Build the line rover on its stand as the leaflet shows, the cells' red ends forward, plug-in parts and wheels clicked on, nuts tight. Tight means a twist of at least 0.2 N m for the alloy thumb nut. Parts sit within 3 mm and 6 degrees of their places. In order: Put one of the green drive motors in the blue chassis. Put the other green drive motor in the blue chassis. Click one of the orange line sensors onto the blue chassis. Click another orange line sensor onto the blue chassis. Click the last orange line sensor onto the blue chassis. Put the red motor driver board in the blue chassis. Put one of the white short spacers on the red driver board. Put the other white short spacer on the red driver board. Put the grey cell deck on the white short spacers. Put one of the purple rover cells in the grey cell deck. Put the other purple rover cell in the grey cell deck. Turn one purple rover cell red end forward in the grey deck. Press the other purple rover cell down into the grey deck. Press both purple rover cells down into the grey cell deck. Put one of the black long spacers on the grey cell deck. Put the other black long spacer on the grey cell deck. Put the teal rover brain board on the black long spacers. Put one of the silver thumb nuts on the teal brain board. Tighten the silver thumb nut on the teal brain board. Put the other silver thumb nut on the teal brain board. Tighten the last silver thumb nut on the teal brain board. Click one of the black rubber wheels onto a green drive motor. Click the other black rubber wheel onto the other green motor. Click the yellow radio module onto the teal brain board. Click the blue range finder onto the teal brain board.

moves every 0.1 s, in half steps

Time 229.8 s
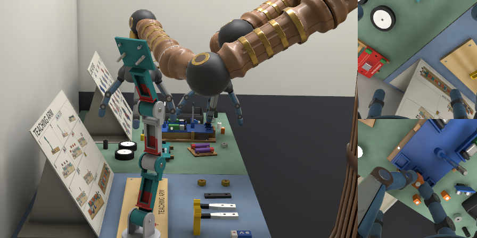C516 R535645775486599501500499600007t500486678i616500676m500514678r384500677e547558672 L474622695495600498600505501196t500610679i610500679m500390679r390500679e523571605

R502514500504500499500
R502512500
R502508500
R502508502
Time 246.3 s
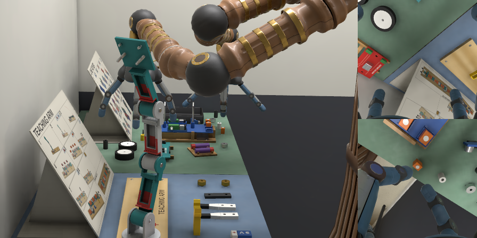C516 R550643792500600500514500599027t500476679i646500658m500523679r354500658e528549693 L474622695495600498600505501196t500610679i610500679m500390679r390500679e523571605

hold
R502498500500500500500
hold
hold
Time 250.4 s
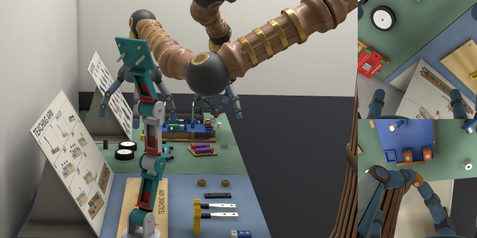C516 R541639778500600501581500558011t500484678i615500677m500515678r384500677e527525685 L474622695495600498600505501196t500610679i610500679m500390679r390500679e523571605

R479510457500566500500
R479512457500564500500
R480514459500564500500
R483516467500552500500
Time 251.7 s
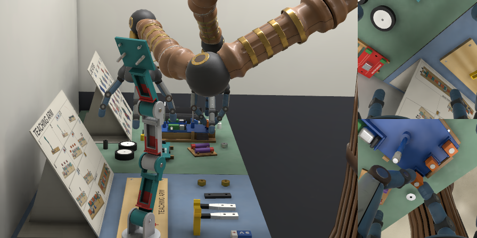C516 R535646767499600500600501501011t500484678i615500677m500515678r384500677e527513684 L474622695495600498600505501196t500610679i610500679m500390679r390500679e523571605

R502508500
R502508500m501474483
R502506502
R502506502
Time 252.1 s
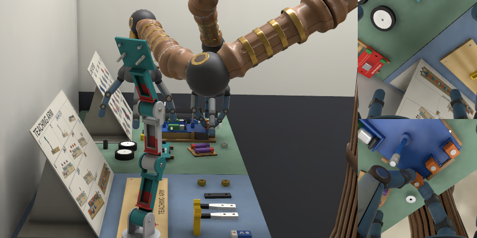C516 R535648767499600500600501501011t500484678i615500677m500515678r384500677e527515684 L474622695495600498600505501196t500610679i610500679m500390679r390500679e523571605

hold
R502502500
hold
hold
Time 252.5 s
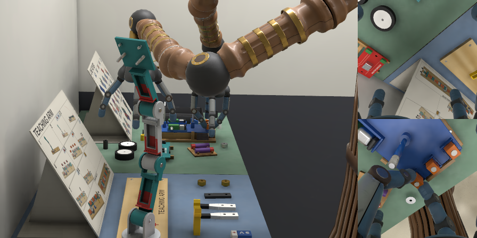C516 R535649767499600500600501501011t500484678i615500677m500515678r384500677e527516684 L474622695495600498600505501196t500610679i610500679m500390679r390500679e523571605

hold
R502504502
R502508502
R502508502
R502508502
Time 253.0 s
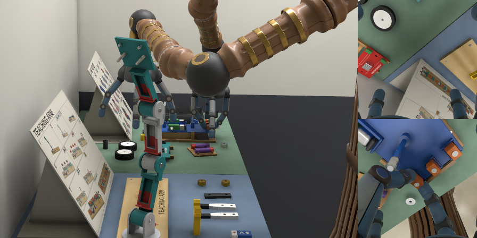C516 R535650767499600500600501501011t500484678i615500677m500515678r384500677e527517684 L474622695495600498600505501196t500610679i610500679m500390679r390500679e523571605

Re495502507
hold
hold
hold
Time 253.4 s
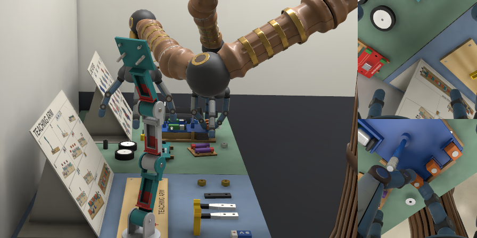C516 R535650767499600500600501501011t500484678i615500677m500515678r384500677e527516685 L474622695495600498600505501196t500610679i610500679m500390679r390500679e523571605

R502502500
R502498500t500515491m500480488
Rt500505497m500493496
Rt500499500m500501500
Rt500499500
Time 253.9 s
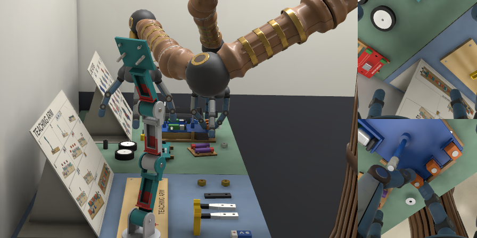C516 R535649767499600500600501501015t500482679i615500677m500517679r384500677e527516684 L474622695495600498600505501196t500610679i610500679m500390679r390500679e523571605

Rt500498500m500501500
Rt500498499m500502499
Rt500494499i506500497m500506499r494500497
Rt500490500i516500491m500513500r483500491
Rt500492501i517500491m500510501r483500490
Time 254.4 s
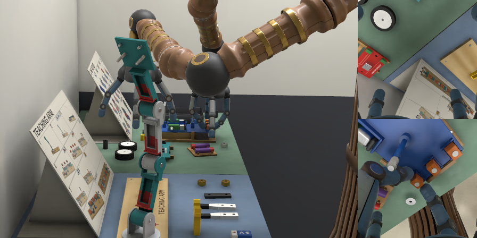C516 R535649767499600500600501501027t500476678i621500674m500522678r378500674e527516684 L474622695495600498600505501196t500610679i610500679m500390679r390500679e523571605

Ri516500490r484500490
Ri514500491r485500489
Ri512500491r488500491
Ri509500493r492500493
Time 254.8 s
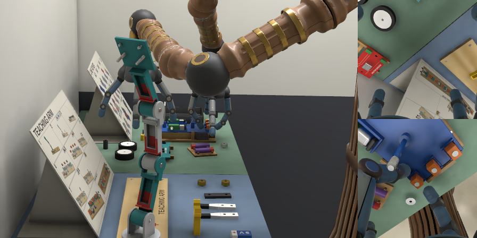C516 R535649767499600500600501501037t500471679i642500661m500528679r358500661e527516684 L474622695495600498600505501196t500610679i610500679m500390679r390500679e523571605

hold
Ri504500496
R502496500i502500498 L502496500
R502486500 L502478502499496504500e487478496
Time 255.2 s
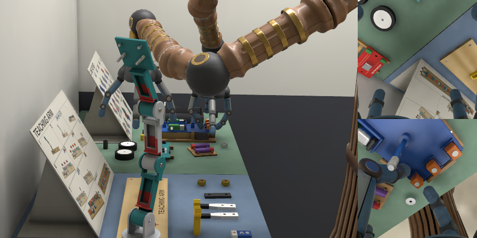C516 R535649766499600500600501501037t500471679i644500660m500528679r355500658e527516684 L474622695495600498600505501196t500610679i610500679m500390679r390500679e523571605

R502474502500498500500i503500497 L504456501498492509500e475450489
R502474502500490500500 L505428497496490513500e463418481
R502478500500478500500 L507412493495486515500e458392474
R504476499500464500500 L509414484497484515500e465388468
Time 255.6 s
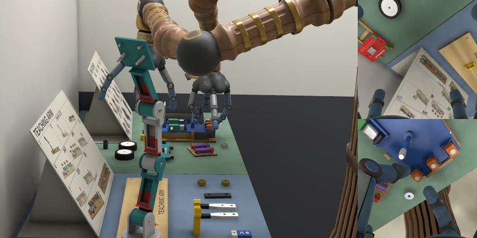C516 R535644767499600500600501510037t500471679i643500660m500528679r355500658e528513682 L474608694485599494598515509196t500610679i610500679m500390679r390500679e516554600

R502470500500456500500 L513422475498484513500e477396466
R502472500500460500500 L517436464500486508500e488414462
R504480501500470500500 L520448455501486506500e497426456
R502490502500484500500 L522458447501486504500e506438448
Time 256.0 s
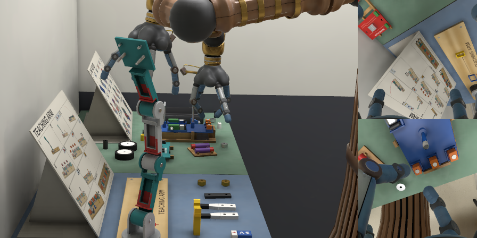C516 R535639766499600500592501538037t500471679i643500660m500528679r355500658e531514678 L477593687477597492595524520196t500610679i610500679m500390679r390500679e513534590

L526466438500486502500e516466440
L533472422502486502500e529482423
L538474407504484499500e539464409
L542474396504482499500e549462400
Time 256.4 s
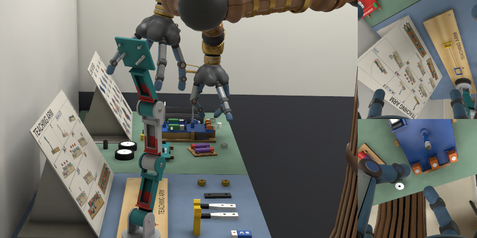C516 R535638767499600500592501540037t500471679i643500660m500528679r355500658e531514678 L483587669476597492591525532196t500610679i610500679m500390679r390500679e518526573

L543474391504482499500e559480400
L543476391504482499500e568494403
L542474394502482500500e573500408
L542474394502482500500e581498408
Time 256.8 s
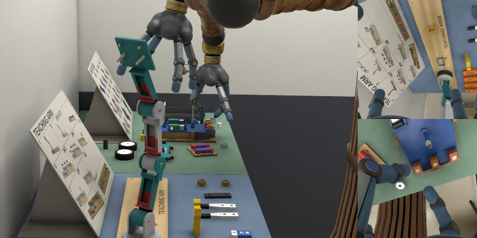C516 R535638766499600500592501540037t500471679i643500660m500528679r355500658e531513678 L491581645476597492586525545196t500610679i610500679m500390679r390500679e533523550

L544476393502482500500e587498415
L544474393502482502500e596498417
L544472393504482501500e605500424
L543474391504480499500e609502431
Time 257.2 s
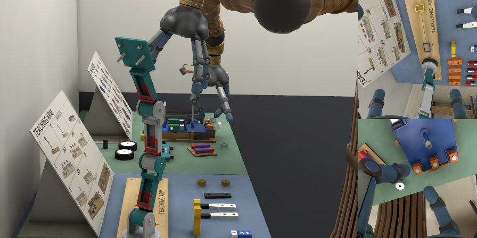C516 R535638766499600500592501540037t500471679i643500660m500528679r355500658e531514678 L500576620476597492579524557196t500610679i610500679m500390679r390500679e555523530

L541474392502480500500e615492434
L542476394502482500500e623458441
L542476396502482502500e625456452
L540484406502484502500e615488464
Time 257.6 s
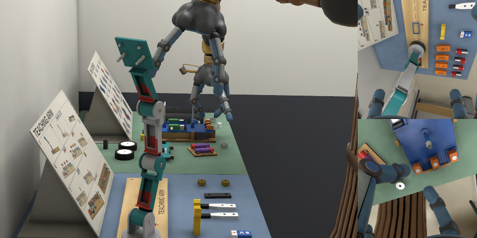C516 R535638766499600500592501540037t500471679i643500660m500528679r355500658e531514678 L509571596476597491570523568196t500610679i610500679m500390679r390500679e583517516

L533492422502486500500
L522506447502490500500
L511516473500494500500
R500500502 L504512491
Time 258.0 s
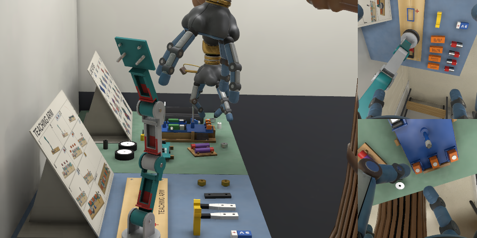C516 R535638766499600500592501540037t500471679i643500660m500528679r355500658e531514679 L513572583477597492564522574196t500610679i610500679m500390679r390500679e599520513

hold
hold
L505498503
hold
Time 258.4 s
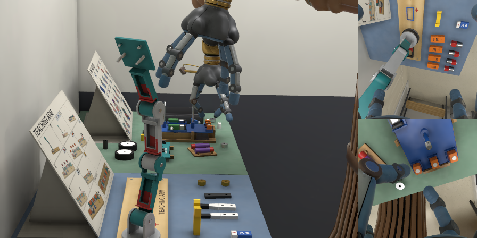C516 R535638766499600500592501540037t500471679i643500660m500528679r355500658e531514678 L513573582477597491564522574196t500610679i610500679m500390679r390500679e599520512

hold
Rt500496501i502500498m500505501r501500501
Rt500477507i494500505m500524507r509500508
Rt500454508i480500513m500552507r522500516
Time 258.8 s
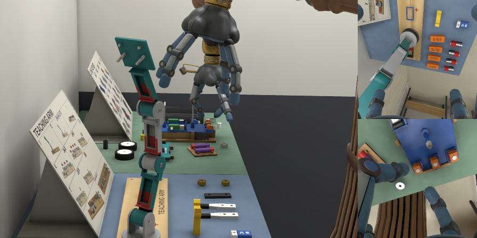C516 R535638766499600500592501540051t500464681i641500662m500535681r356500659e531514678 L514573582477597491564522574196t500610679i610500679m500390679r390500679e599520512

Rt500441502i477500514m500566500r531500518
Rt500448495i476500512m500558493r527500514
Rt500464492r516500507
Rt500480494
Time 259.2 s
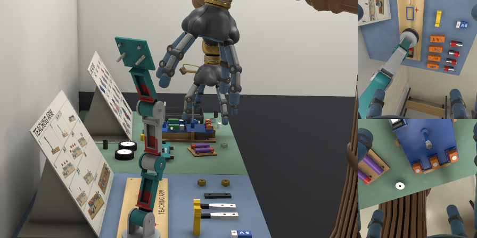C516 R535638766499600500592501540187t500398682i611500680m500604680r388500678e531514678 L514573582477597491564522574196t500610679i610500679m500390679r390500679e599520512

Rt500490497i499500499
hold
R500500502500498500500t500506500i497500499m500498500r503500500
R492498491500488500500t500515500i492500500m500492500r508500500
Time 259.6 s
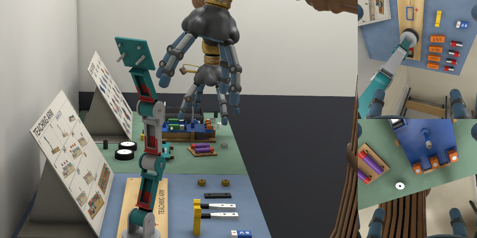C516 R535638766499600500592501540195t500390679i609500679m500609679r391500679e531514678 L513573582477597491564522574196t500610679i610500679m500390679r390500679e599520512

R481496477500476500500t500513500i489500500m500488500r512500500
R465494460500462498500t500509500i489500500m500488500r512500500
R452492446499448496500t500505500i489500500m500489500r511500500
R445492438499438496500t500505500i489500500m500488500r511500500
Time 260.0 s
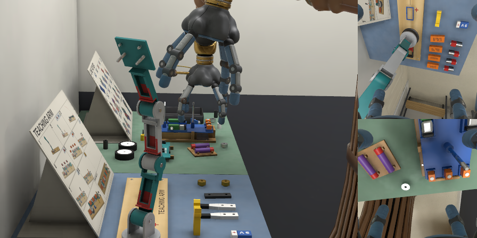C516 R527637758501600500576499565169t500405679i595500679m500594679r405500679e537513670 L514573582477597491564522574196t500610679i610500679m500390679r390500679e599520512

R440492435499434496500t500505500i489500500m500488500r511500500e542494457
R439492433499434496500t500506500i489500500m500488500r511500500e539490461
R439490433497434496500t500507500i489500500m500489500r511500500
R439492431495432495500t500508500i496500500m500495500r505500500
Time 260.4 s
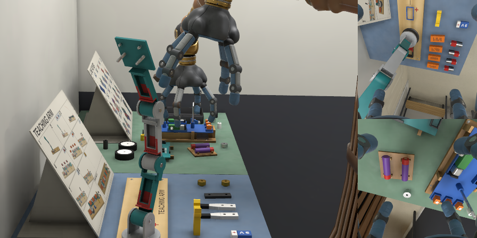C516 R513635743505600500534498594147t500412679i581500679m500579679r419500679e546512661 L513573582477597491564522574196t500610679i610500679m500390679r390500679e599520513

R439492433495432495500t500508500i496500500m500496500r505500500
R439490433495434495500t500509500i496500500r503500500e519500484
R440490435495434497500t500501500i493500500m500492500r507500500e511496492
R439490441493434497500i499500500m500499500r501500500
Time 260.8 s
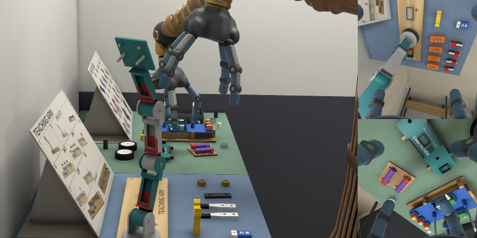C516 R499633728509600501482501598133t500422679i576500679m500575679r424500679e550512657 L513573582477597491564522574196t500610679i610500679m500390679r390500679e599520513

R440490447493436495500t500502500i500500499
R442492455493436495500t500507499i491500499m500493499r509500499e486508511
R441490461491434496500t500502500i500499500m500502500r499500500e477504519
R440490467489434496500t500501500i502500500r498500500e470506524
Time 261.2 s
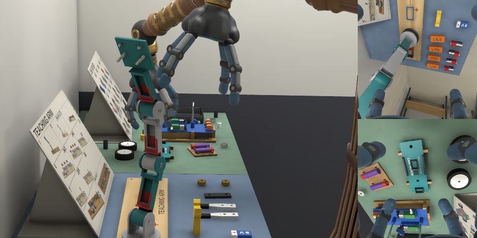C516 R485631717513599501436508576126t500425679i571500679m500571679r429500679e548513659 L514573582477597491564522574196t500610679i610500679m500390679r390500679e599520513

R439492471489434496500e471508526
R438490476489434496500e466508531
R441490479489434496500e464508534
R442488483489436496500e461506539
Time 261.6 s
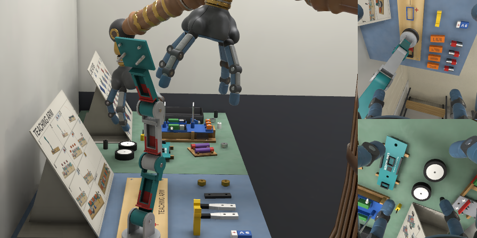C516 R471630711517599501407515533132t500424679i575500679m500576679r424500679e541514666 L513573582477597491564522574196t500610679i610500679m500390679r390500679e599520513

R442490485487436496500e460510543
R440490488487436496500e457514548
R440490488487434495500e459516551
R442492485485434495500e458522555
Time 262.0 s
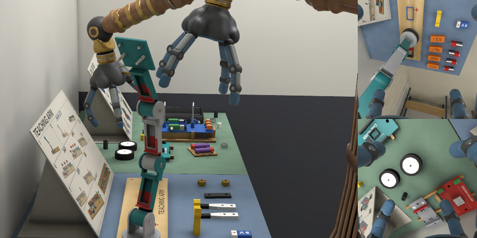C516 R457627708521598501404521481132t500424679i576500679m500576679r424500679e533516676 L514573582477597491564522574196t500610679i610500679m500390679r390500679e599520512

R442494485485436497500e455524560
R444498487485440497500e455524568
R449504488485444497500
R464512493487458498500
